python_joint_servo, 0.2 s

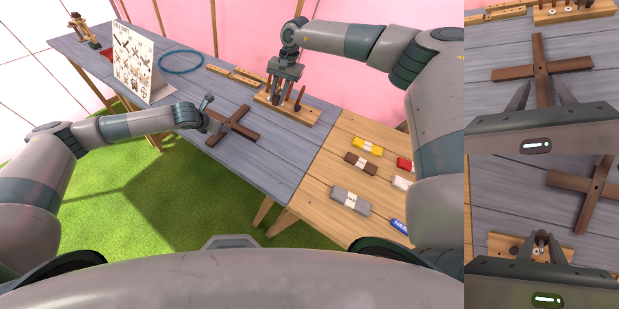R joints 95 31 -101 74 -83 83 -102, 729 -228 115, 0 1 -100, 58 82 0, 33. L joints 66 34 -83 115 -141 63 49, 645 21 47, 53 -41 -75, -61 -79 0, 60. Torso joints 670. Base. Camera 128 -4 583, 56 -2 -83, -4 -100 0
right.servo_j([1.663, 0.533, -1.766, 1.286, -1.452, 1.444, -1.788])
right.gripper.move(0.033)
left.servo_j([1.155, 0.593, -1.445, 2.014, -2.462, 1.092, 0.856])
left.gripper.move(0.060)
torso.move(0.670)
base.move(0.000, 0.000, 0.000)

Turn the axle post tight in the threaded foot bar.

right.servo_j([1.657, 0.468, -1.755, 1.305, -1.463, 1.440, -1.902])
right.gripper.move(0.023)
left.servo_j([1.190, 0.661, -1.447, 2.135, -2.420, 1.145, 0.891])
left.gripper.move(0.063)
